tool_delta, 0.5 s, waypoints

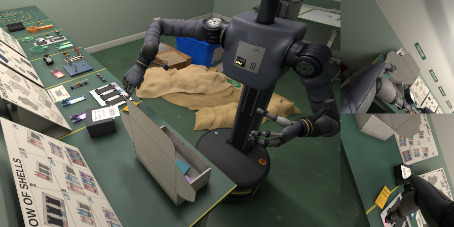R -191 582 816, -34 93 14, -39 -1 -92, 64, tips 15 -7 124, 15 101 125, 6 43 74, -10 40 66, -22 39 60. L 274 466 483, -90 -9 43, 44 -4 90, 96, tips 15 12 123, 21 -106 124, 4 -106 125, -13 -107 122, -28 -104 102. Base. Camera 670, -1 66 75, 100 2 0

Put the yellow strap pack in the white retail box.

R512510574503500506499t500500500i500500500m500500500r500500500l500501500 L500500500 B500500500
